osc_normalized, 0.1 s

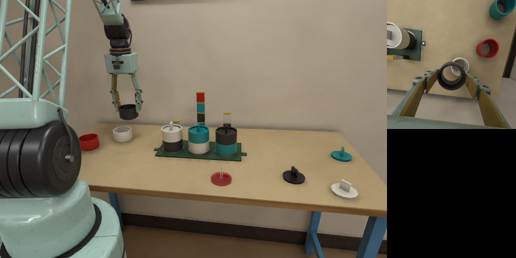R 715 -35 944, 2 1 -100, 23 97 2, 87. Base. Camera -392 -301 1289, 92 -3 -39, -5 -100 -3

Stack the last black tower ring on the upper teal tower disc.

[-0.073, -0.128, 0.024, 0.000, 0.000, 0.000, 0.12, 0.000, 0.000, 0.000]
